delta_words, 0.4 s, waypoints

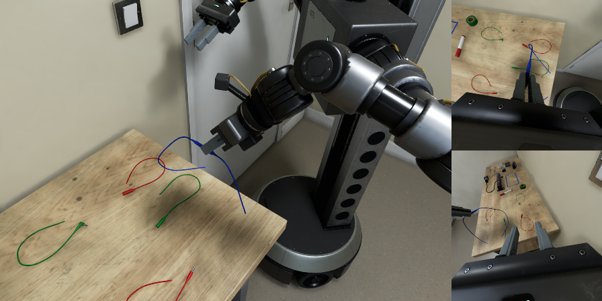R -73 393 834, -61 50 -61, -71 0 71, 34. L -23 467 509, -61 76 20, 53 21 82, 8. Camera 698, 1 68 73, 100 -2 0

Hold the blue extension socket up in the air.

R right 0 tipaway 0 L left 6 up 1 away 17 tipnear 3 cw 17 tipleft 3 close 8
